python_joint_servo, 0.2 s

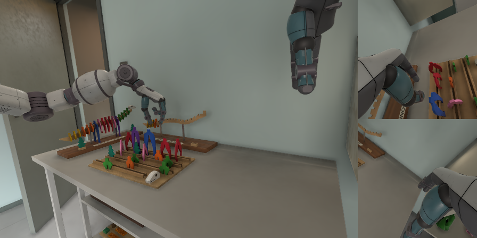R joints 44 139 -41 116 -32 21 155, 518 -620 326, 0 0 -100, 100 0 0, 119, tips 21 -14 152, 30 130 154, 6 130 155. L joints 98 27 -62 94 75 -70 -8, 768 -63 178, 1 -1 -100, -39 92 -1, 15, tips 21 -33 153, 23 -83 155, 9 -54 92. Torso joints 387. Base. Camera 90 -601 338, 84 51 -18, 51 -86 -6
right.servo_j([0.765, 2.421, -0.713, 2.025, -0.552, 0.371, 2.710])
right.gripper.move(0.119)
right.move_thumb(0.021, -0.014, 0.152)
right.move_index(0.030, 0.130, 0.154)
right.move_middle(0.006, 0.130, 0.155)
left.servo_j([1.717, 0.474, -1.085, 1.649, 1.313, -1.228, -0.140])
left.gripper.move(0.015)
left.move_thumb(0.021, -0.033, 0.153)
left.move_index(0.023, -0.083, 0.155)
left.move_middle(0.009, -0.054, 0.092)
torso.move(0.387)
base.move(0.000, 0.000, 0.000)

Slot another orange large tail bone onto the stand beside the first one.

right.servo_j([0.767, 2.421, -0.713, 2.025, -0.552, 0.372, 2.709])
left.servo_j([1.705, 0.445, -1.111, 1.663, 1.380, -1.237, -0.263])
left.move_middle(0.009, -0.054, 0.093)
